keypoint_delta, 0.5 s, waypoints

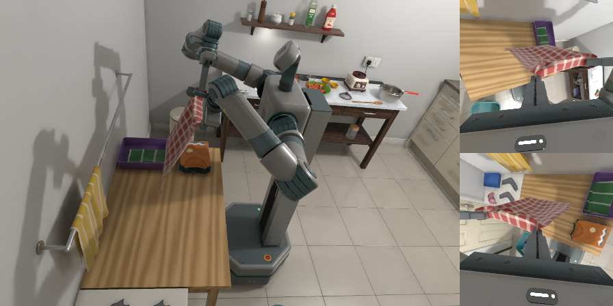R -35 658 1152, -8 87 -49, -16 47 87, 2. L -8 657 910, -18 87 47, -3 -48 88, 2. Base. Camera 1238, 9 65 76, 99 -13 0

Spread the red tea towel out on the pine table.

R537487508516501501518497493 L538487502514501501515498510 B500500500
